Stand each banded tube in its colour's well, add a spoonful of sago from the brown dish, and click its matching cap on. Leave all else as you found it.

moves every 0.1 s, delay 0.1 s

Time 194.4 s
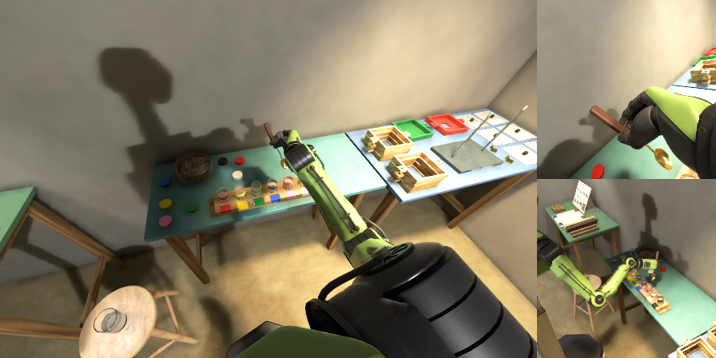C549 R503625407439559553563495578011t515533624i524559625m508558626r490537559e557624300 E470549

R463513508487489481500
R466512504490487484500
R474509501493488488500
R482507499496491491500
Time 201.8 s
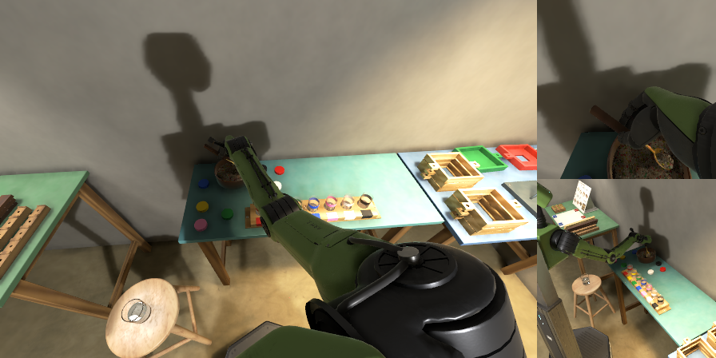C549 R449647412444582515520495598011t515533624i524559625m508558626r490537559e506611315 E470549

R490502494499492491500
R489503492499489489500
R488503489499487488500
R489504487500486487500
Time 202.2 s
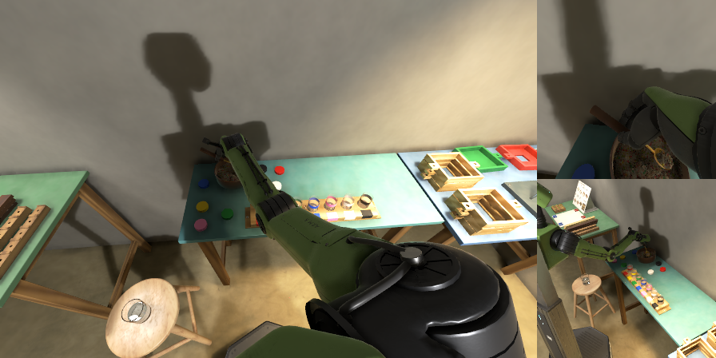C549 R446648410453588508508495600011t515533624i524559625m508558626r490537559e503609317 E470549

R491506486500485487500
R492505485501484487500
R494506484502484488500
R496507482502484488500
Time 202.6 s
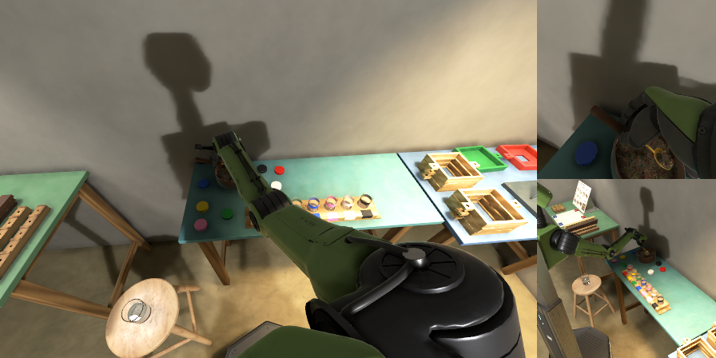C549 R442650404470595500485495599011t515533624i524559625m508558626r490537559e500607316 E470549

R497506482502484489500
R498505482503484489500
R501506484504485491500
R502506486504488492500
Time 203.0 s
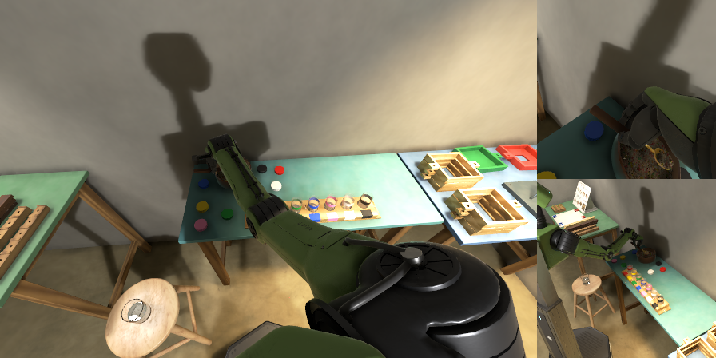C549 R442653396486599499462496592011t515533624i524559625m508558626r490537559e499609313 E470549

R501503491502492495500
hold
hold
hold
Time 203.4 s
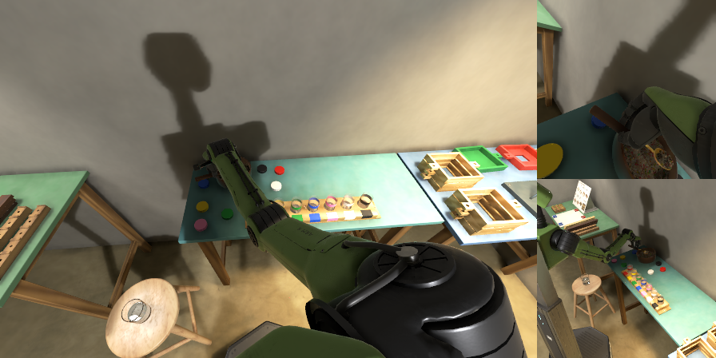C549 R443654393494600501450496587011t515533624i524559625m508558626r490537559e499612310 E470549

R500500500
hold
R502495500
R505487501500501500500
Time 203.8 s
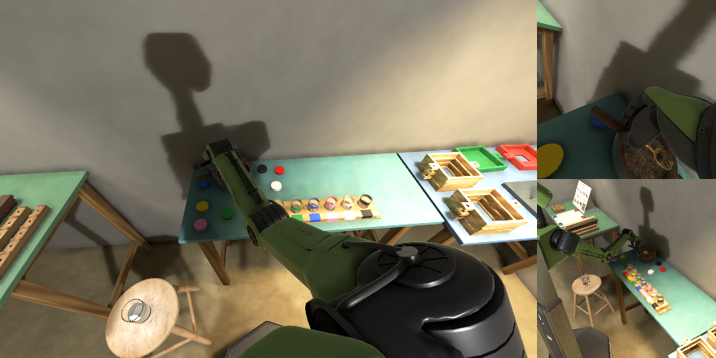C549 R443654392494600501451496587011t515533624i524559625m508558626r490537559e499612310 E470549

R514482502500503500500
R526482504500506500500
R535486505500509500500
R539490507500511500500
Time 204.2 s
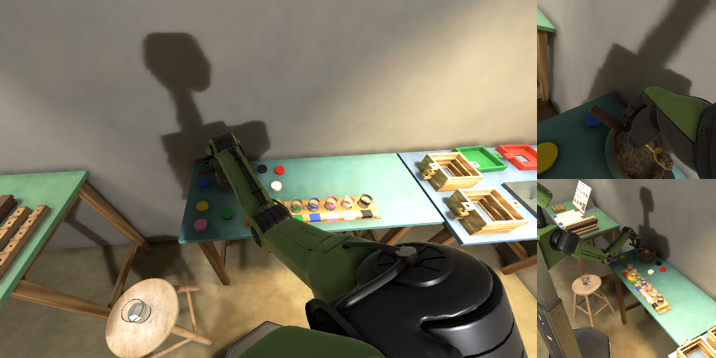C549 R451647394494600502456496590011t515533624i524559625m508558626r490537559e504615311 E470549

R540495508500512500500
R541497509500512500500
R541499509499512499500
R541499509500512500500
